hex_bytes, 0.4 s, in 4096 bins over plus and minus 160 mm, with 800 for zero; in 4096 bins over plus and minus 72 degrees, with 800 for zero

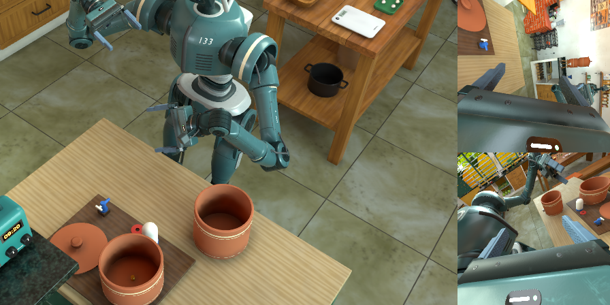R -249 1127 1461, 72 33 -61, -68 21 -70, 110. L -121 1201 1129, -88 43 22, -23 -77 59, 110. Base. Camera 1571, 6 75 66, 100 -8 0

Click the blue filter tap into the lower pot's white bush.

80080080080080080000077176DD1F8A86EC754000800800800
